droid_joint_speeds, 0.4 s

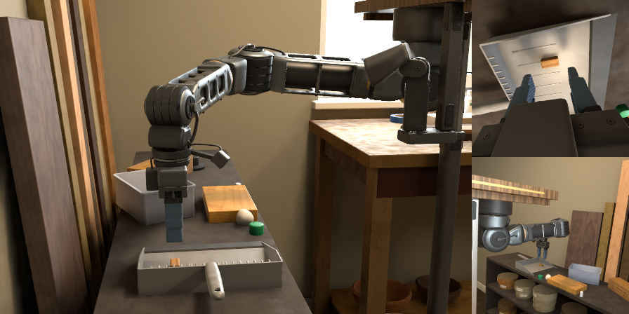R joints 12 96 -99 78 -83 83 -115, 890 260 81, 0 -1 -100, 1 -100 1, 52. Torso joints 271. Camera 893 1190 422, -12 -97 -22, -99 12 0

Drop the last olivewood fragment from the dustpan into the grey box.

[-0.01, -0.08, -0.06, -0.02, -0.06, -0.07, -0.01, 0.45, 0.000]
